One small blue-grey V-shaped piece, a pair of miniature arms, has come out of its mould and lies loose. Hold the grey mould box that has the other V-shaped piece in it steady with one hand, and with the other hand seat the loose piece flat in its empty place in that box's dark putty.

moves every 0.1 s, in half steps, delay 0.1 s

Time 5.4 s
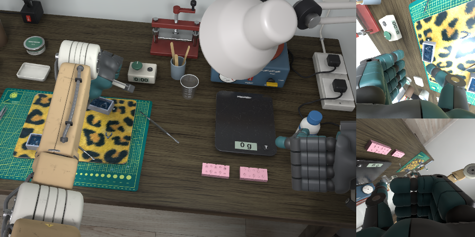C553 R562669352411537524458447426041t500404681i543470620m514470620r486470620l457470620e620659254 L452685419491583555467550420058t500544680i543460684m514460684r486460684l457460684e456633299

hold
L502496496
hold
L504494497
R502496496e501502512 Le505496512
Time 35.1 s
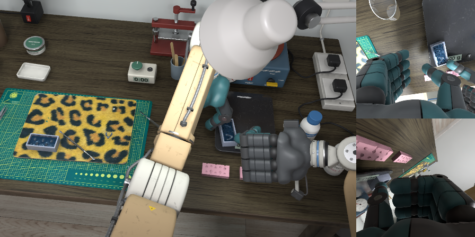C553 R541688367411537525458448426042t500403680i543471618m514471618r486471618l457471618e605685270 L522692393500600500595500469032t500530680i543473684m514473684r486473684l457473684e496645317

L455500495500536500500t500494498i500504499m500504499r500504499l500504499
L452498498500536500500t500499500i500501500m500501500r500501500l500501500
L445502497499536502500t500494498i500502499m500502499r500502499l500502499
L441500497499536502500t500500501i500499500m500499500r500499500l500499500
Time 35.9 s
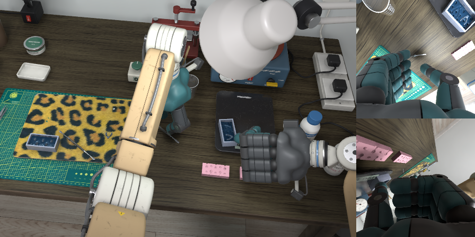C553 R541688367411538525458448426042t500403680i543471618m514471618r486471618l457471618e605685270 L499693393500600500564500423026t500527680i543476683m514476683r486476683l457476683e481650316

L439500496500536500500
L441498497497536501500
L441498497496536500500
L443498498496536500500
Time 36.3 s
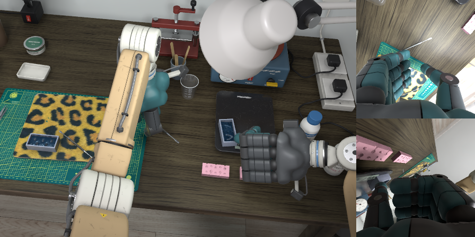C553 R541688367411538525457448426042t500403680i543471618m514471618r486471618l457471618e605685270 L486694393500600499541499409027t500528680i543475684m514475684r486475684l457475684e472651315

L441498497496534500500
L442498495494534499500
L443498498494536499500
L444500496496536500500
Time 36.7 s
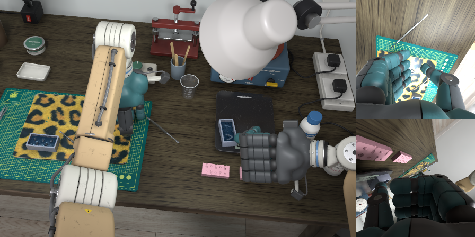C553 R541688367411538525457448426042t500403680i543471618m514471618r486471618l457471618e605685270 L473695393500600494515494401027t500528680i543475684m514475684r486475684l457475684e465647315

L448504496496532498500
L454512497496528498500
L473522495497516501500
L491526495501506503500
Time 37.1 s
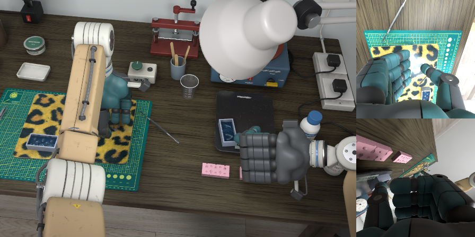C553 R541687367411538525457448426042t500403680i543471618m514471618r486471618l457471618e605685270 L462697393500600491491491401027t500528680i543475684m514475684r486475684l457475684e461643316

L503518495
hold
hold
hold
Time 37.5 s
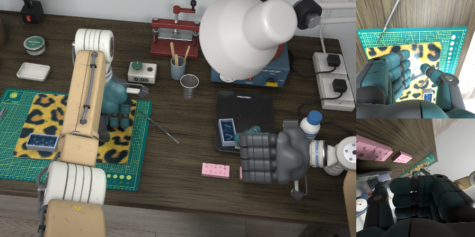C553 R541688367411538525457448426042t500403680i543471618m514471618r486471618l457471618e605685270 L461701393499600491490491401027t500528680i543475684m514475684r486475684l457475684e461645316

L515494514504498500500
L528490534509500500500
L536486545511500501500
L534488544511500501500
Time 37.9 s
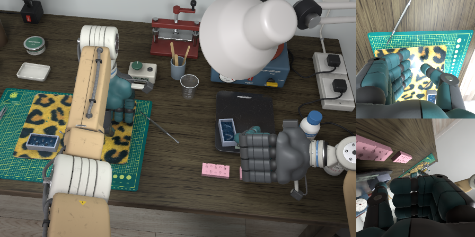C553 R541688367411538525457448426042t500403680i543471618m514471618r486471618l457471618e605685270 L465700399499600495490495401027t500528680i543475684m514475684r486475684l457475684e463642318

L530490538511500501500
L523490525509500500500
L512492511506500501500
L504492500
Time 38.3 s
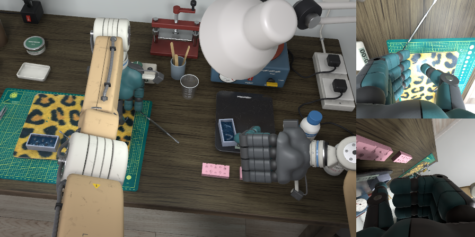C553 R541688367411538525457448426042t500403680i543471618m514471618r486471618l457471618e605685270 L470699407499600500491500400027t500528680i543475684m514475684r486475684l457475684e470633322

hold
hold
hold
hold
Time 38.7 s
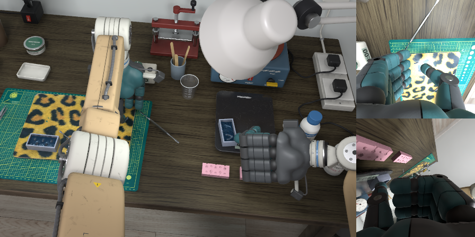C553 R541688367411538525457448426042t500403680i543471618m514471618r486471618l457471618e605685270 L470699408499600501491501400027t500528680i543475684m514475684r486475684l457475684e471632323

L504496488
hold
hold
L504492493
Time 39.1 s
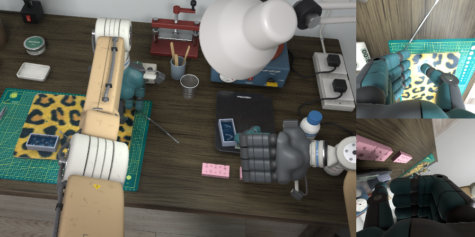C553 R541688367411538525457448426042t500403680i543471618m514471618r486471618l457471618e605685270 L471699407499600501491501400027t500528680i543475684m514475684r486475684l457475684e471634322

hold
hold
hold
R501498498e504500511 L502494492e506494505
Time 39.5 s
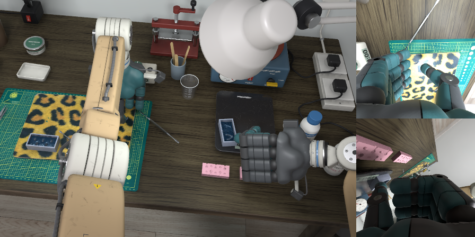C553 R541688367411538525457448426042t500403680i543471618m514471618r486471618l457471618e605685270 L471699407499600501491501400027t500528680i543475684m514475684r486475684l457475684e471633322

Re504508513 Le504504506
Re505516516 L502494492e501512507
Re507520517 Le500514509
Re508524520 Le502518510
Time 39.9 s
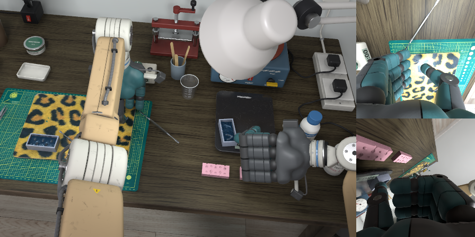C553 R541687367411538525457448426042t500403680i543471618m514471618r486471618l457471618e605688271 L471699407499600502491502400027t500528680i543475684m514475684r486475684l457475684e470637322

R502496496e509528522 Le501520512
Re509530522 Le501520512
Re509528522 L502494496e503518513
R501498498e509528522 Le503514513
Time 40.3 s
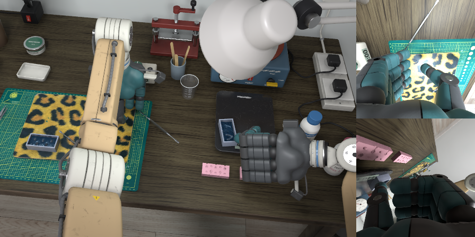C553 R541687367411538525457448426042t500403680i543471618m514471618r486471618l457471618e606695274 L471699407499600502491502400027t500528680i543475684m514475684r486475684l457475684e468645323

Re509524522 Le504514513
Re508520520 L501498494e504512511
R502500496e507516517 L503498495e506506510
Re504510513 Le506500510
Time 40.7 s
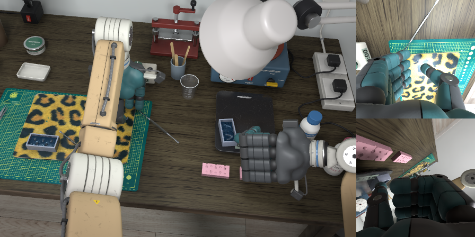C553 R541687367411538525457448426042t500403680i543471618m514471618r486471618l457471618e607701277 L471699407498600502491502400027t500528680i543475684m514475684r486475684l457475684e467652325

hold
hold
hold
Rt500498499
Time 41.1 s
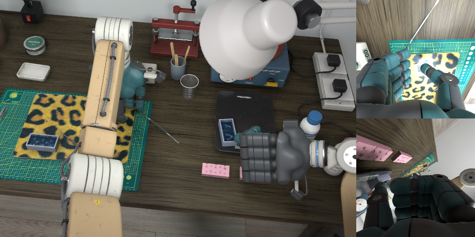C553 R541687367411538525457448426042t500403680i543471618m514471618r486471618l457471618e608703278 L471699407499600502491502400027t500528680i543475684m514475684r486475684l457475684e467653325

hold
hold
Rt500498499 L502500496496500500500
L502504496489500499500
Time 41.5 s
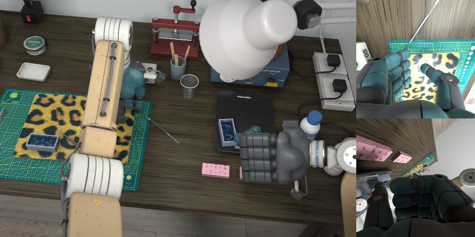C553 R541687367411538525458448426043t500402680i543471618m514471618r486471618l457471618e608703278 L471699407499600501491501400027t500528680i543475684m514475684r486475684l457475684e467653325

L503504499487500498500
L503502495489500499500
L502498487493500501500
L503496486497500501500
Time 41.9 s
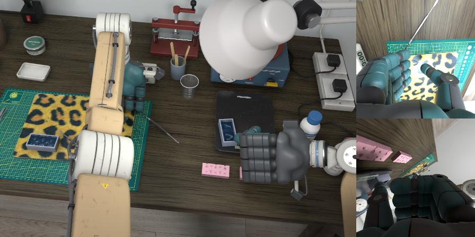C553 R541687367411538525458448426043t500402680i543471618m514471618r486471618l457471618e608703278 L471701408500600492491492401027t500528680i543475684m514475684r486475684l457475684e472640329

hold
hold
L502504487502502501500t500497500i500504500m500504500r500504500l500504500
L503512486500504500500t500495498i500503499m500503499r500503499l500503499
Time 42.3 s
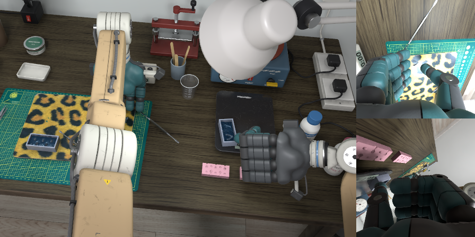C553 R541687367411538525458448426043t500402680i543471618m514471618r486471618l457471618e608703278 L471701408499600491491491401027t500528680i543475684m514475684r486475684l457475684e473637330

L504514484500504500500t500498500i500503500m500503500r500503500l500503500
L505506487t500495498i500503499m500503499r500503499l500503499
L503506486t500489496i500505498m500505498r500505498l500505498
L503502486t500499500i500501500m500501500r500501500l500501500
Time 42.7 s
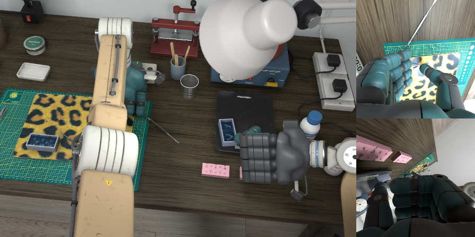C553 R541687367411538525458448426043t500402680i543471618m514471618r486471618l457471618e608703278 L471704408499600491488491401019t500524679i543479683m514479683r486479683l457479683e474638330

L501506485t500495499i500502500m500502500r500502500l500502500
L500504487t500505502i500497501m500497501r500497501l500497501
L501504485t500504502i500498501m500498501r500497501l500497501
Lt500504502m500497501
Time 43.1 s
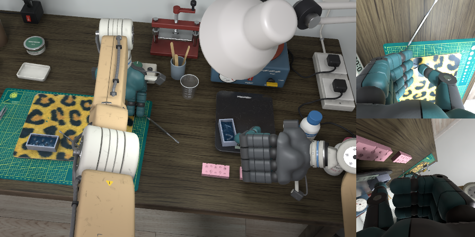C553 R541687366411537525458448426043t500402680i543471618m514471618r486471618l457471618e608703278 L471705408499600491488491401014t500521679i543482682m514482682r486482682l457482682e474637330

Lm500497502r500496502l500496502
Lm500496502
hold
Lm500496502r500495502l500495502
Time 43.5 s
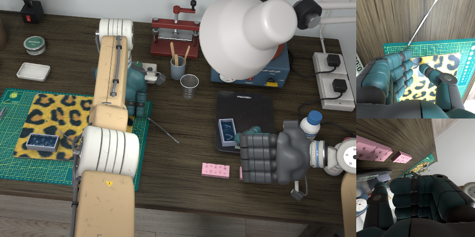C553 R541687366411537525458448426043t500402680i543471618m514471618r486471618l457471618e608703278 L471705408499600491488491401017t500524680i543481683m514481683r486481683l457481683e474638330

Lm500496502
L501502485m500495502
L501498485r500495502l500495502
hold
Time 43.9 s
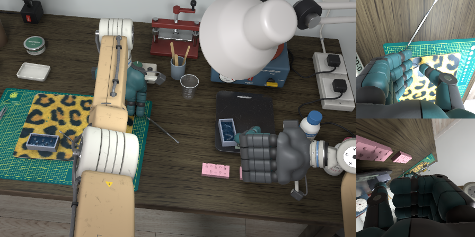C553 R541688367411537525458448426043t500402680i543471618m514471618r486471618l457471618e608703278 L471705408499600492488491401018t500524680i543480684m514480684r486480684l457480684e474638330

L503500486m500496501
L503504486r500496501l500496501
L503508486
hold
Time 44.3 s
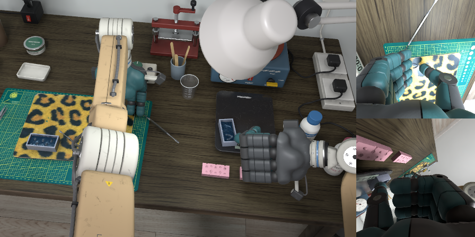C553 R541687366411538525458448426043t500402680i543471618m514471618r486471618l457471618e608703278 L471705408499600492489492401019t500524680i543479684m514479684r486479684l457479684e474638330

hold
L504498484
L504492484
L503490486
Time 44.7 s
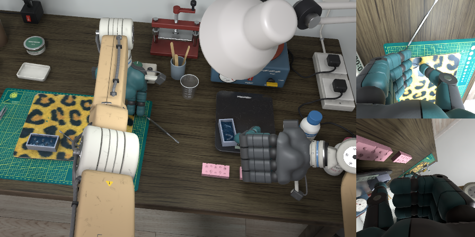C553 R541688367411537525458448426043t500402680i543471618m514471618r486471618l457471618e608703278 L471704408499600491488491401020t500524680i543478684m514478684r486478684l457478684e474638330

L501492485m500499500r500499500l500498500
L501496485m500501499r500501499l500501499
L501504485m500502499r500502499l500502499
L503504486
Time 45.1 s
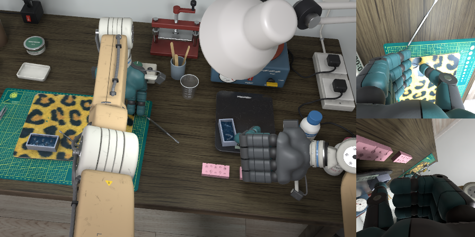C553 R541687367411538525457448426043t500402680i543471618m514471618r486471618l457471618e608703278 L471704408499600491488491401020t500524680i543478684m514478684r486478684l457478684e474638330

L504504484l500501500
L502504483
hold
hold
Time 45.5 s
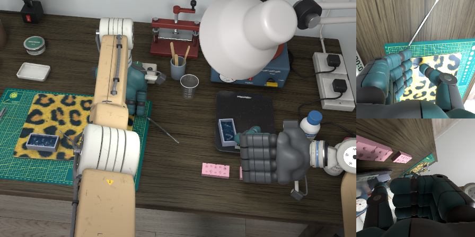C553 R541687367411538525458448426043t500402680i543471618m514471618r486471618l457471618e608703278 L471705408499600492488492401019t500524680i543479683m514479683r486479683l457479683e475637330

Lt500495500i500504500m500504500r500504500l500504500
hold
Lt500495500i500504500m500504500r500504500l500504500
Lt500495500i500504500m500504500r500504500l500504500
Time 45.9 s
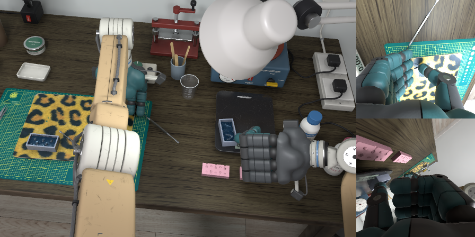C553 R541687367411538525458448426043t500402680i543471618m514471618r486471618l457471618e608703278 L471705408499600492488492401013t500521680i543482683m514482683r486482683l457482683e475637330

Lt500495500i500504500m500504500r500504500l500504500
Lt500495500i500504501m500504501r500504501l500504501
Lt500495500i500504501m500504501r500504501l500504501
Lt500495500i500504500m500504500r500504500l500504500
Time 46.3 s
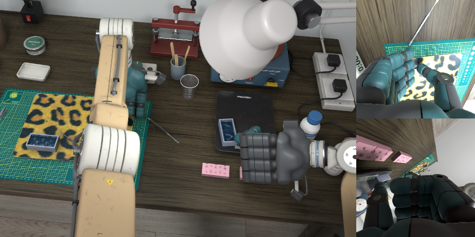C553 R541687367411538525458448426043t500402680i543471618m514471618r486471618l457471618e608703278 L471705408499600492488492401004t500516680i543487683m514487683r486487683l457487683e475637330

Lt500495500i500505500m500505500r500505500l500505500
Lt500498499i500501499m500501499r500501499l500501499
Lt500496498i500502499m500502499r500502499l500502499
Lt500493497i500503499m500503499r500503499l500503499
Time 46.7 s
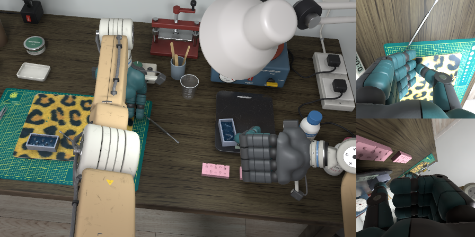C553 R541687367411538525458448426043t500402680i543471618m514471618r486471618l457471618e608703278 L471705408499600491488491401000t500512680i543491683m514491683r486491683l457491683e475637330

hold
hold
hold
L504482484
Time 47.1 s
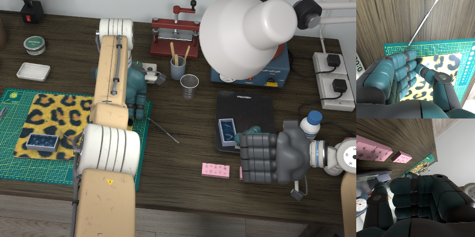C553 R541687367411538525458448426043t500402680i543471618m514471618r486471618l457471618e608703278 L471705408499600491488491401000t500511679i543492683m514492683r486492683l457492683e475637330

L505464487500500500500
L509450496504500500500
L514450503509500500500
L513460505509500500500
